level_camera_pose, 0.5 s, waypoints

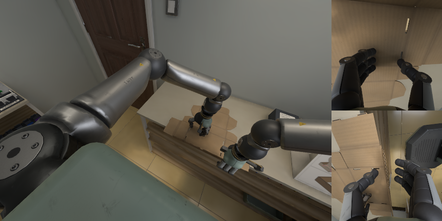R 287 593 184, 7 99 13, -50 15 -85, 38, tips 0 -29 144, 23 28 146, 0 27 147, -23 25 146. L 188 622 378, -9 99 6, -87 -10 49, 50, tips 0 34 145, 23 -33 147, 0 -33 147, -23 -34 147. Base. Head 30 50. Camera 1447, 0 77 64, 100 0 0
R572648296507599513450515415038t500500500i500500500m500500500r500500500 L547656344491599506413490549050t500500500i500500500m500500500r500500500 B500500500 E500500

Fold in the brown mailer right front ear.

R586649299507599513450514415039r500502500 L547658344489599507414487549055i500492502m500495501r500501500
